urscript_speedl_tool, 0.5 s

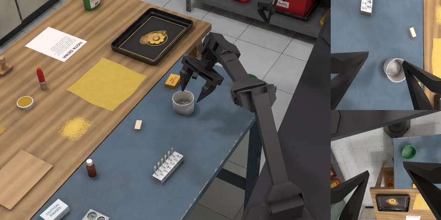R 286 1101 1530, 4 100 5, -37 6 -93, 66. L 16 1251 1316, -39 89 -24, -70 -11 71, 66. Camera 1377, -4 71 70, 100 6 0

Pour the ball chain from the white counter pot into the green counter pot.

speedl(in_tool([0.000, 0.000, 0.000, 0.00, 0.00, 0.00]), a=5) # right
rq_move(0) # right
speedl(in_tool([0.002, 0.046, 0.049, -0.05, 0.26, 0.85]), a=5) # left
rq_move(0) # left
